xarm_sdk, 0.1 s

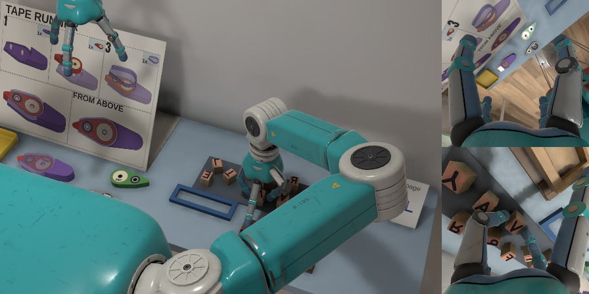R 466 -246 832, -5 0 -100, -3 100 0, 28, tips 0 -21 123, 95 0 110, 0 21 123, -92 0 112. L 450 105 1140, 0 0 -100, 0 -100 0, 126, tips 0 73 123, 73 0 123, 0 -73 123, -73 0 123. Camera -290 -435 1809, 64 24 -73, 35 -94 0
right.set_servo_cartesian([466.4, -245.9, 832.0, -179.9, -2.7, -178.3])
right.set_gripper_position(190)
right.move_thumb(0.0, -20.9, 123.2)
right.move_index(95.2, 0.0, 109.5)
right.move_middle(0.0, 20.7, 123.2)
right.move_ring(-91.9, 0.0, 112.3)
left.set_servo_cartesian([450.5, 105.4, 1139.7, 180.0, 0.1, 0.0])
left.set_gripper_position(850)
left.move_thumb(0.0, 72.7, 123.1)
left.move_index(72.8, 0.0, 123.1)
left.move_middle(0.0, -72.8, 123.1)
left.move_ring(-72.8, 0.0, 123.1)

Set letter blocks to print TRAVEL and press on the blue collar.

right.set_servo_cartesian([466.5, -245.2, 831.1, -179.9, -2.7, -178.3])
right.set_gripper_position(193)
right.move_thumb(0.0, -20.3, 122.6)
right.move_index(96.7, 0.0, 108.1)
right.move_middle(0.0, 21.1, 123.3)
right.move_ring(-95.9, 0.0, 108.3)
